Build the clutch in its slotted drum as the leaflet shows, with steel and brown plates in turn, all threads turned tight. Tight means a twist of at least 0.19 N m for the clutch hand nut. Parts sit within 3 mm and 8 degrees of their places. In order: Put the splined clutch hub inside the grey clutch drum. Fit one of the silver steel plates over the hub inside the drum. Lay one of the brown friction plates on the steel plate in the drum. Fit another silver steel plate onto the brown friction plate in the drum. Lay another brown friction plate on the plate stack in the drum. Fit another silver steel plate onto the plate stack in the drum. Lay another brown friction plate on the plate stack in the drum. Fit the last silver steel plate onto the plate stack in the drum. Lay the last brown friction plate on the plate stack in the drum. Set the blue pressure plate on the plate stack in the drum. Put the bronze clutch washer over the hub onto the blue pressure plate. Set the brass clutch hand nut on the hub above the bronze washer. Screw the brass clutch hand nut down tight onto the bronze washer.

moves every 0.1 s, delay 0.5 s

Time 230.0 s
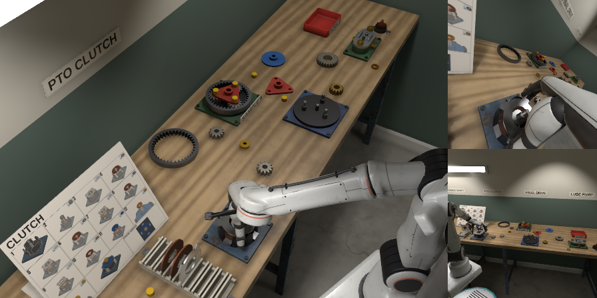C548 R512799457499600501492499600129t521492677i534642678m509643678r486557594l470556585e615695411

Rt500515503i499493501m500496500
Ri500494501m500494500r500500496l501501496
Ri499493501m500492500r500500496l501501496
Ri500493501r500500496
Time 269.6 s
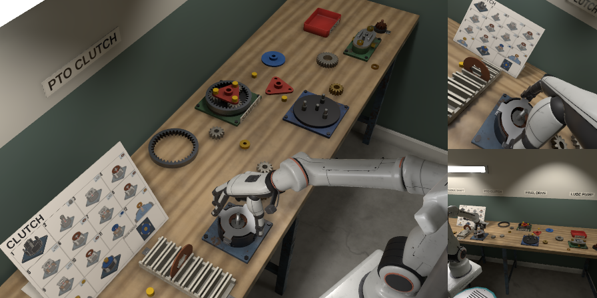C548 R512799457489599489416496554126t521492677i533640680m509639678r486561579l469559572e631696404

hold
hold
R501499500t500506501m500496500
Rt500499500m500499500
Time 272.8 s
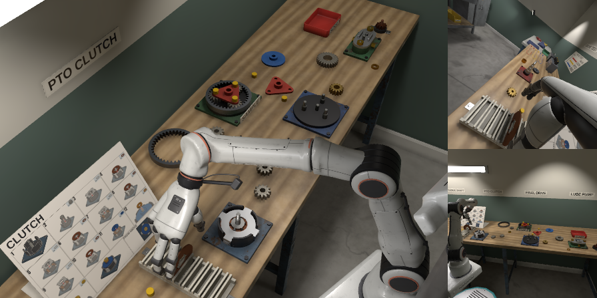C548 R475780422500600499447499416137t522486676i534646677m509647678r486557594l470556585e585703422

Ri496501500m499473497
Rt500499500i492501499m498438478
Ri491501499m500423444
Rt500499500i492501499m501445439
Rm502477456
Rm501495483
Rm500499491
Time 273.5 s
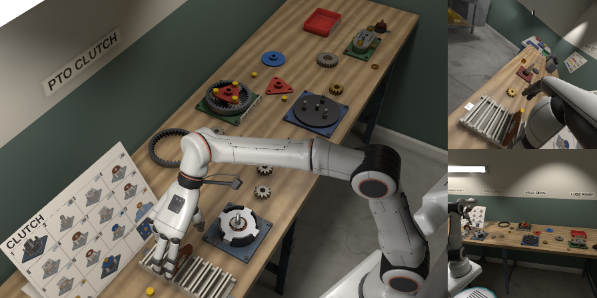C548 R474780422500600499446499416137t522486676i532648677m508640678r486557594l470556585e585703422

Rm500500494
R500504501500500499500t500505501i500494502
R497512503500500496500t500511501i500489502
R494520505500500493500t500508501i500489501
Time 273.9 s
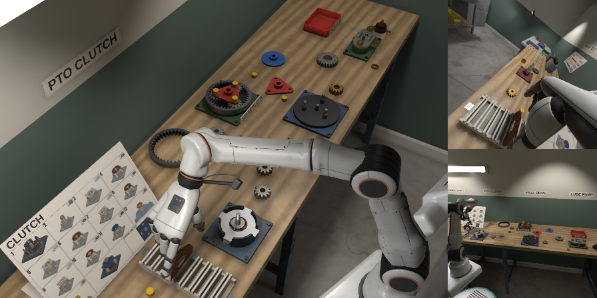C548 R474780422500600499446499416100t522485675i522649676m508563615r486557594l470556585e585703422

R493525506500501491500t500506500i500495500
R494527505500501493500t499501500
R497526503500500496500t500506501i500496501m500500499r500500499l500500499
R499521502t500502500i500498500m501500500r499500500
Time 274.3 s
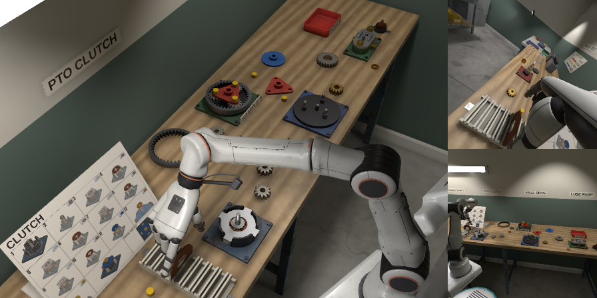C548 R474780422500600499446499416098t522486676i522647677m508562606r486557594l470556585e584703422

R501515500500500500500t500504501i500496501m500500499
R502508500t500507501i500493501m500500496r500500497l501500497
R501504500t500499500i500501500m499500500r500500501l501500500
Rt500502500i500498500m500499500r501500500l501500500
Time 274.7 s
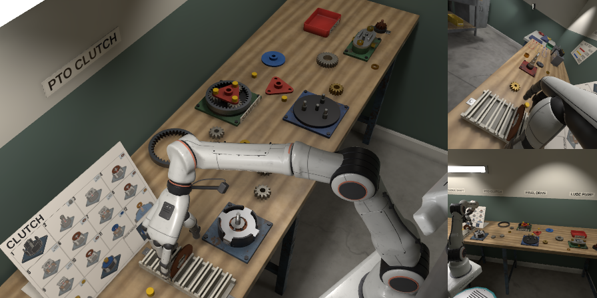C548 R472791424512599498446505416083t522495677i522637678m508562606r486557594l470556585e574709425

Rt500505500i500496500m500500497r500501497l500501498
Rt500509501i500491501m501500495r500500496l501500496
Rt500496499i500505499m500500502r500500502l500500501
Rt500492499r500500503
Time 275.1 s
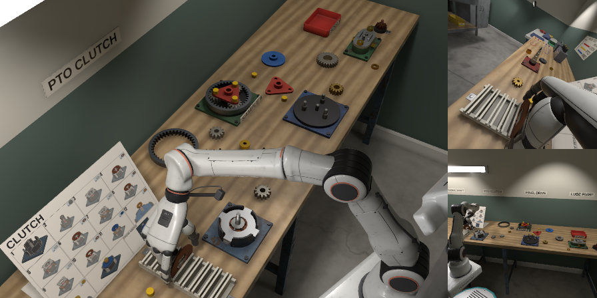C548 R471799425514599498446506416076t522500678i522632679m509562604r486557593l470556584e571711426

Rt500491498i500509498r500500503
Rt500497499i500502499r500500501
Rt500504500i500495500
R502498500t500507500i500493500
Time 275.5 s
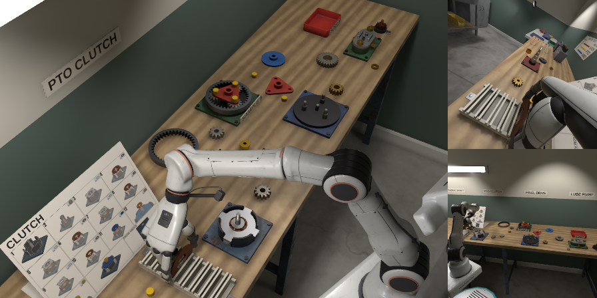C548 R471799425513599498446506416069t522505678i522628679m509562601r486558590l470556581e571711426

Rt500507500i500493500
Rt500506500i500494500
Rt500506500i500493500
Rt500506500i500498500
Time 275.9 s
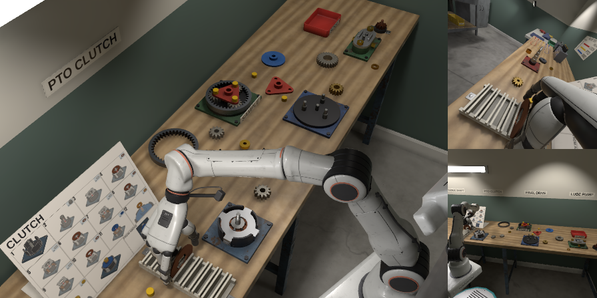C548 R471799425513599498446506416081t521497676i522636678m509562605r486557593l470556584e571711426

Rt500504501i500495501m500500499
Rt500505501i500493501m500500496r499501496l500500497
Rm500500495r500500496l501500496
Rt500506500m500500495r500500496
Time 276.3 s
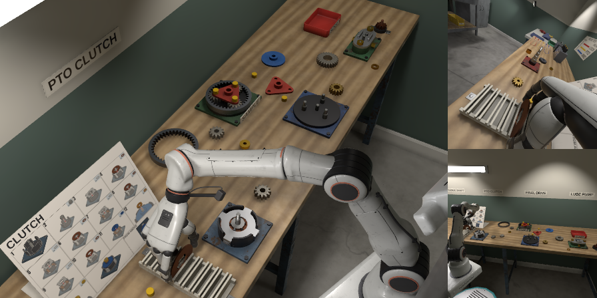C548 R471799425513599498446506416069t522505676i522628678m509562605r486557593l470556584e572711426

R501494500m500500495r500500496l501501496
R501486500
R503474501m501500496r500501496l500501497
R505463504
R511465516m500501497r500501498l500501498
R520475531
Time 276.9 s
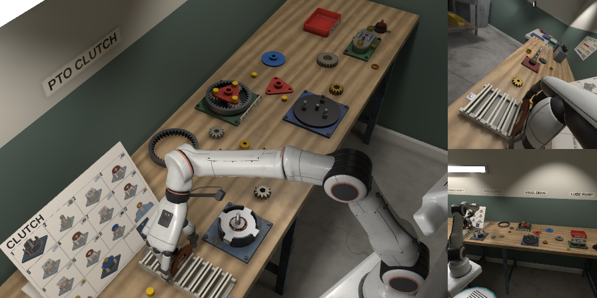C548 R471799425513599498446506416067t522506677i521627678m509562600r486557590l470556581e572711426

R527485541r499501499
R530488544
R534490542499500500500
R539492538499500501500
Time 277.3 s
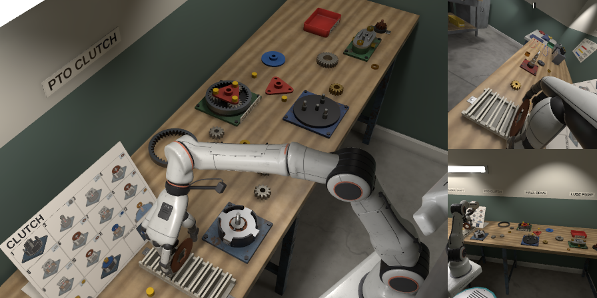C548 R472789426513599498446506416067t521506677i521627678m509562596r486558585l470557577e574709425

R543494533499500502500
R544496527498500502500
R540497521498500502500
R532498517498499501500
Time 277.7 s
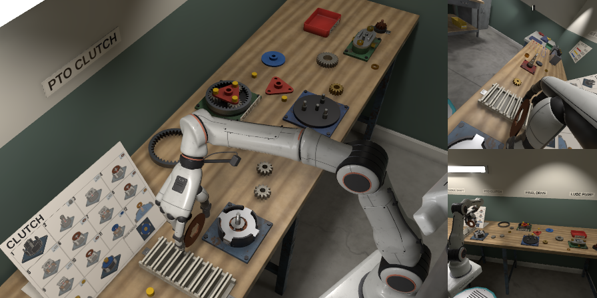C548 R482781441512599498446505416068t521506677i521627678m509563594r486559584l469558576e580707429

R523498509499499500500
R515499500
R512500494
R510499494
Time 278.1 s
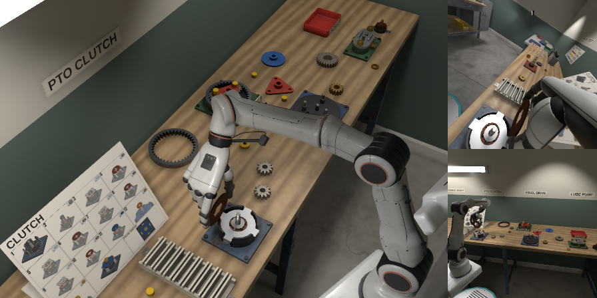C548 R499779455508600495446500416068t521506677i521627678m509563594r486559584l469558576e591702430

R509500495
R509501495
R509502495
R509502495
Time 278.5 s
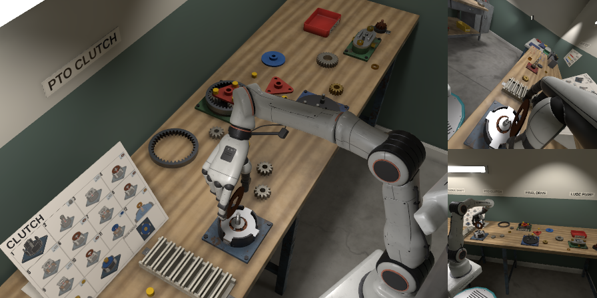C548 R510778459505600494446497416068t521506677i521627678m509563594r486559584l469558576e598700429

R509503496
R508503496
R507505496
R506506496
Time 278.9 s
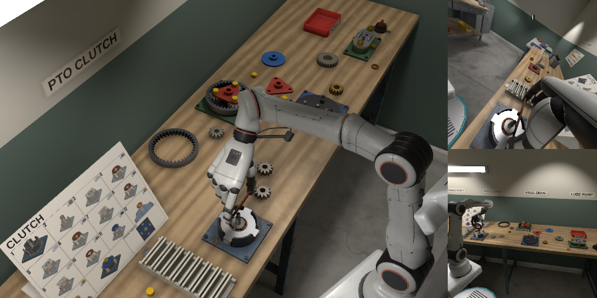C548 R513779456506600494446498416068t521506677i521627678m509563594r486559584l469558576e601699426

R506506497
R506506497
R505507497
R504508498
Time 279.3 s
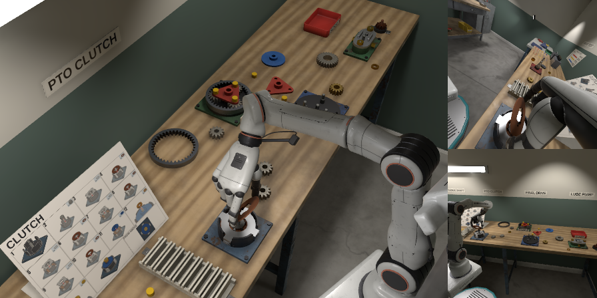C548 R517780454506600494446498416068t521506677i521627678m509563594r486559584l469558576e603698424

R504508499
R503508499
R502505499501500501500
R501501500502500503500
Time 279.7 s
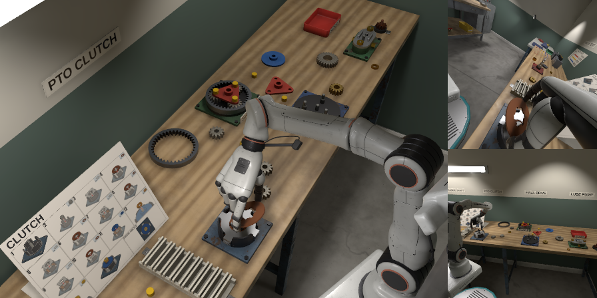C548 R519784453506600494446498416068t521506677i521627678m509563594r486559584l469558576e604697423

R501496500503500505500
R500494501504500507500
R495494504503500506500
R488496508
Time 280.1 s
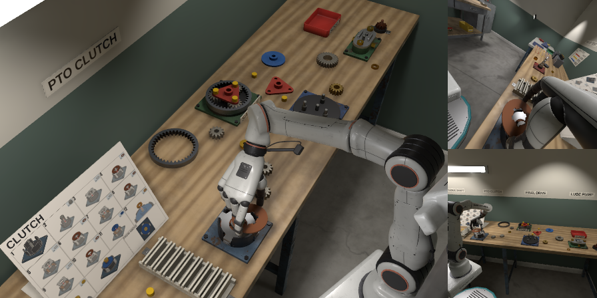C548 R520788452506600494446498416068t521506677i521627678m509563594r486559584l469558576e605697423

R484501511
R485508510
R491515507
R497521503
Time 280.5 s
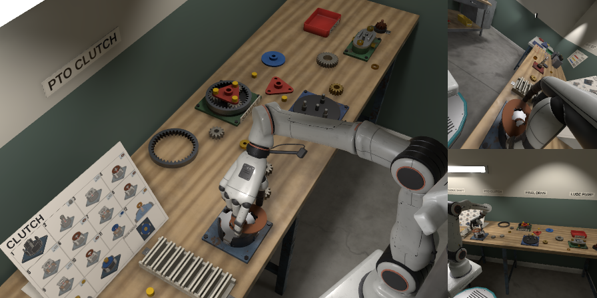C548 R519787453500600498446498416068t521506677i521627678m509563594r486559584l469558576e608697420

R501522500
R502517499
R501509499
R501504500
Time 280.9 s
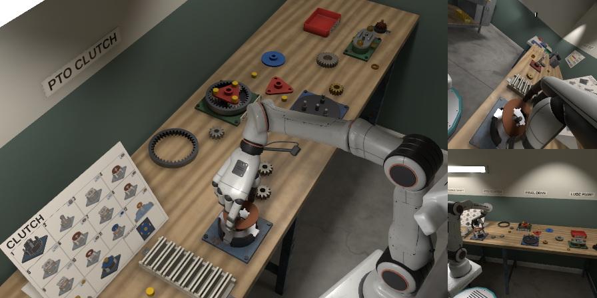C548 R513788457498600499446498416068t521506677i521627678m509563594r486559584l469558576e603698424

hold
hold
hold
R501499499501501501500
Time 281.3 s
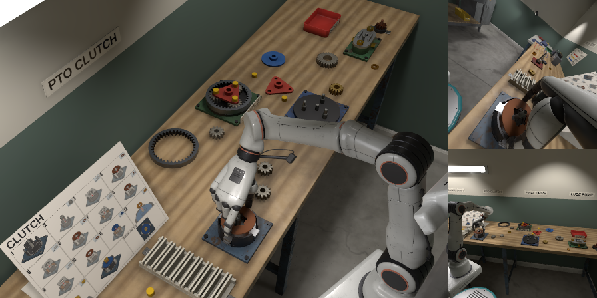C548 R512797457498600499446498416068t521506677i521627678m509563594r486559584l469558576e600699427

R502499499501502502500
R502499499501502503500
hold
R502498499500501501500
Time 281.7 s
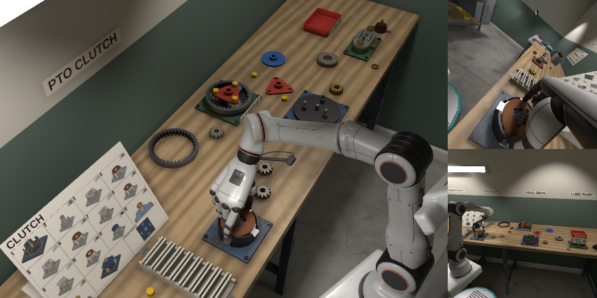C548 R512798458498600499446498416068t521506677i521627678m509563594r486559584l469558576e600699427

hold
R501499500
hold
hold
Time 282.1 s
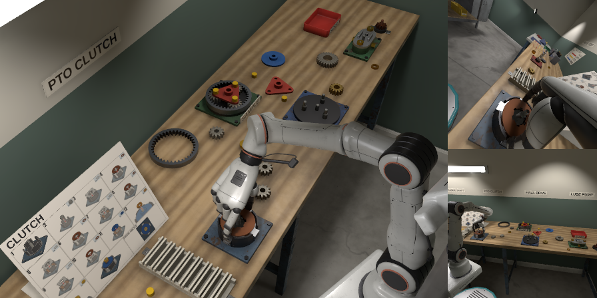C548 R512799457495600501444498417068t521506677i521627678m509563594r486559584l469558576e602698425

hold
hold
hold
hold
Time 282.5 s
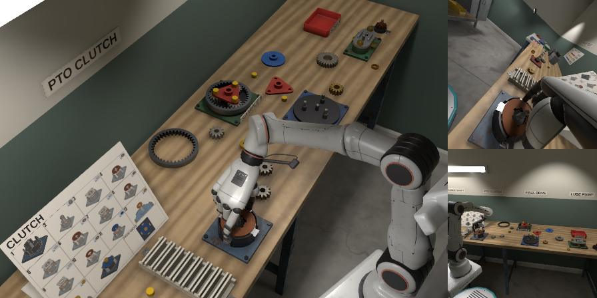C548 R512798457495600501444498417068t521506677i521627678m509563594r486559584l469558576e603698425

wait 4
Rt500503500i500497500
Rt501500500i500499500
Rt500499500i500501500
Rt500498500i500502500
Rt500498500i500503500
Rt500495500i500506500m500499503r500499503l500499502
Rm500499507r500498504
Rm500500508r500497505l500499502
Rm500500507r500498504l500500502
Rm500500505r500500503l501500502
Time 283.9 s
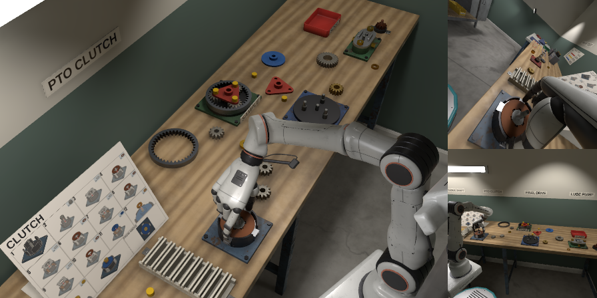C548 R512798457495600501444498417069t522505677i521628678m509563594r486559584l469558576e603698425

Rr500500503l501500502
Rr500501502l501500502
Rr500501502l500500502
Rr500501502l500500502
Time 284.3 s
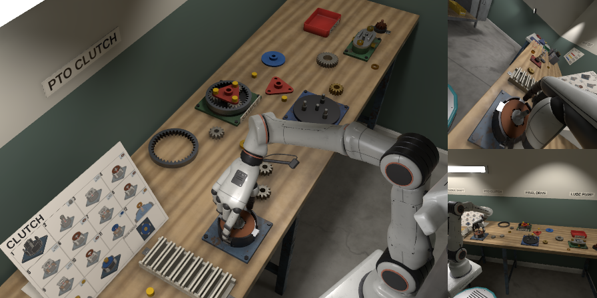C548 R512798457495600501444498417076t522500677i521633678m509562600r486557588l469557578e603698425

Rl500500502
hold
Rl501499501
R502492501t500506500i500495500l501499502
R502479501t500512500i500489500
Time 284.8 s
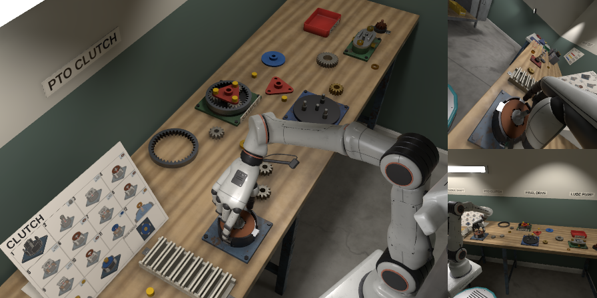C548 R512798457495600501444498417077t522500677i521633678m509562605r486557592l469557581e603698425

R501472511500505500500t500512500i500488500
R501475528500513500500t499512500i500488500
R501484542499519500500t500510500i500488498
R500494548499522500500t500510496i500488492
R500499552500524500500t500509491i501488484
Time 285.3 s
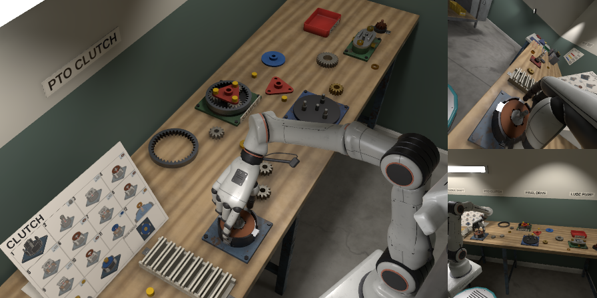C548 R512796458495600501444498417073t522502677i521631678m509562605r486557594l470556584e603698425

R501500552500525500500t501510484i502489481
R501500553500525500500t501507485i501497491
R500500553500524500500t500503492i501497494
R500500552501524501500t501505493i500501502
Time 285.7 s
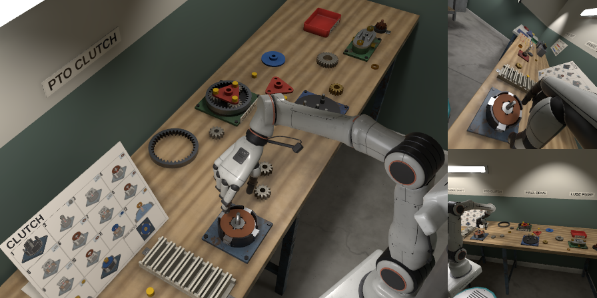C548 R512787471495600501428497431049t522517677i521614677m509562605r486557594l470556585e605698425

R501500552501525501500t500503497i500498497
R501500552501525501500t502502497
R500500553501525500500
R500500553501525500500t500500499
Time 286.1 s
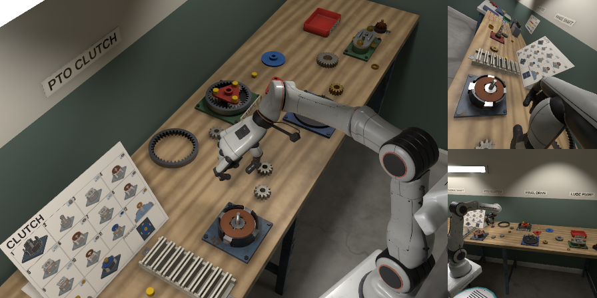C548 R513787494496600500407496462031t523529660i523602659m509562605r486557594l470556585e604699431

R500500552502525501500
R500500552502525501500
R500499553502525500500
R500500553501525500500
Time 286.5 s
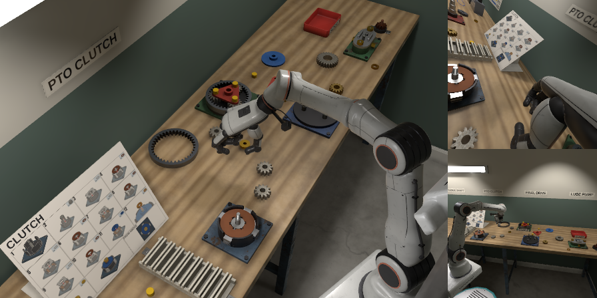C548 R513787516496600500400496498028t524532656i523600657m509562605r486557594l470556585e602701437

R500500552501525501500
R500500551502524501500
R500499553502525500500
R500500551502525500500
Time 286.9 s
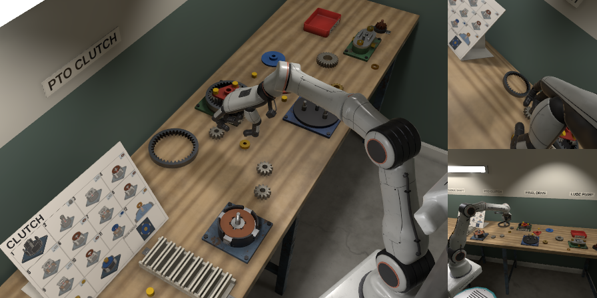C548 R513787539496600500406496535027t523532655i523600656m509562605r486557594l470556585e600704444

R500500550502524500500
R500503542502520500500
R500509530502514500500
R499510516502508500500
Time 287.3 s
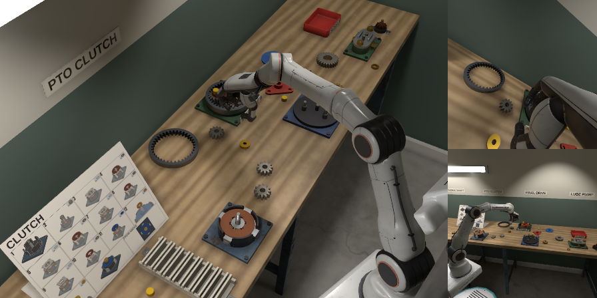C548 R513787562496600500425497566027t523532655i523600656m509562605r486557594l470556585e595710454

R500505506
hold
hold
hold
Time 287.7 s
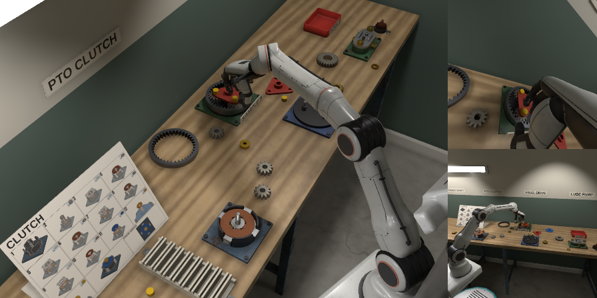C548 R514788582496600501450497587027t523532655i523600656m509562605r486557594l470556585e589721465

hold
R500499499
R499499499
hold
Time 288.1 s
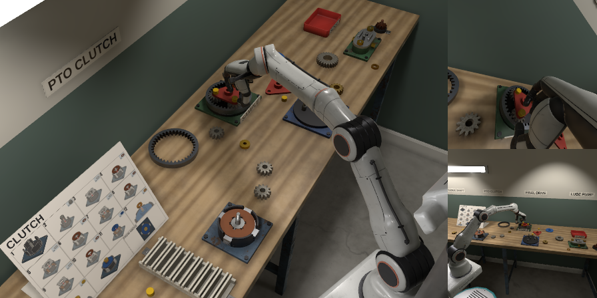C548 R514790585496600503454496589027t523532655i523600656m509562605r486557594l470556585e587724467

hold
hold
B500499500
R501499499 B502495500
B505487500
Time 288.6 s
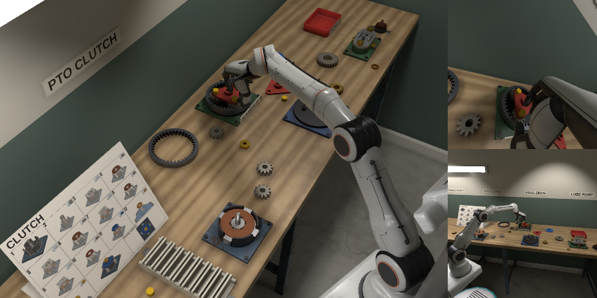C548 R513790585496600503454496589027t523532655i523600656m509562605r486557594l470556585e587724467

B510478500
B514469500
B517461500
B519454500
B522449499
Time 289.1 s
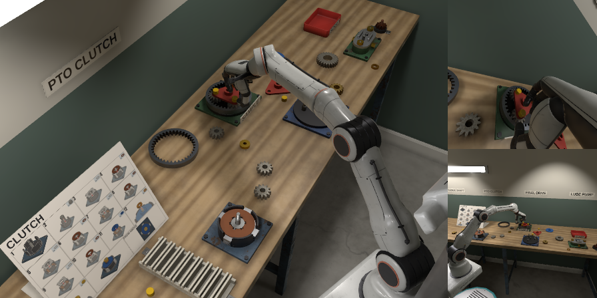C548 R514790586496600503454496589027t523532655i523600656m509562605r486557594l470556585e587724468

B524444499
B525440500
R501499499 B526438500
B527437499
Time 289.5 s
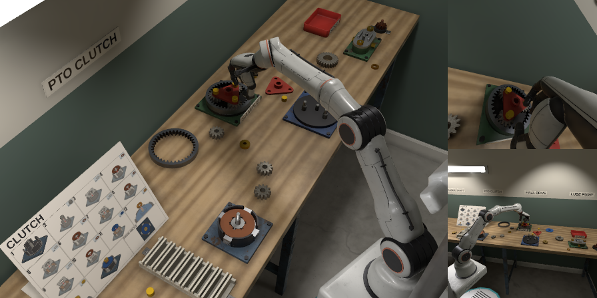C548 R520791598497600503454496589027t523532655i523600656m509562605r486557594l470556585e594724480

B527438499
B525441500
B524442500
B523447500
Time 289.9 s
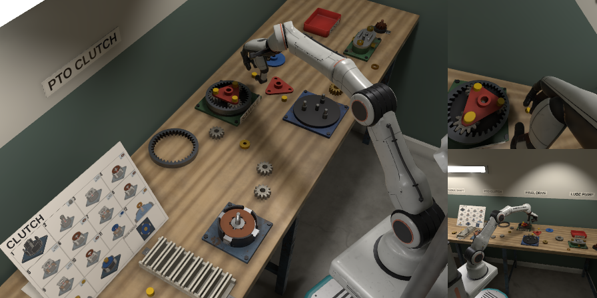C548 R533791621496600503454496589027t523532655i523600656m509562605r486557594l470556585e606724503

B521453499
B517461499
B513469500
B510477500
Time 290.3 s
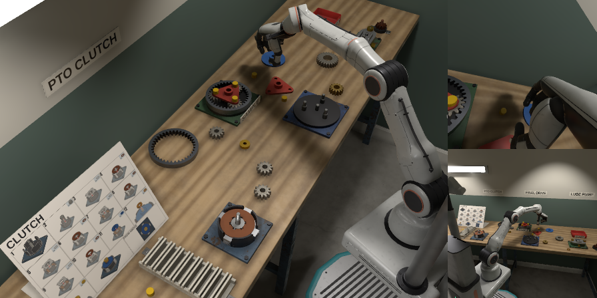C548 R547791647496600503454496589027t523532655i523600656m509562605r486557594l470556585e621724528

B506485500
B502494500
hold
hold
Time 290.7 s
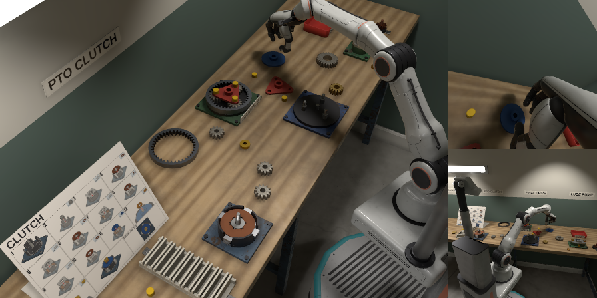C548 R559791667496600503455496589027t523532655i523600656m509562605r486557594l470556585e632724549

hold
hold
hold
hold
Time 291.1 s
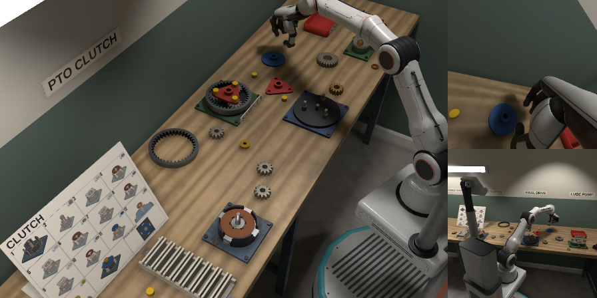C548 R563791674496600502455496589027t523532655i523600656m509562605r486557594l470556585e636724555

R497510500
R492522501
R489534502
R488535503
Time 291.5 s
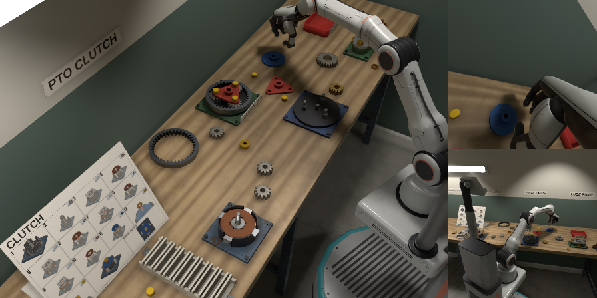C548 R563791674496600503455496589027t523532655i523600656m509562605r486557594l470556585e636724555

R491534502
R495528501
R499520500
R501514499
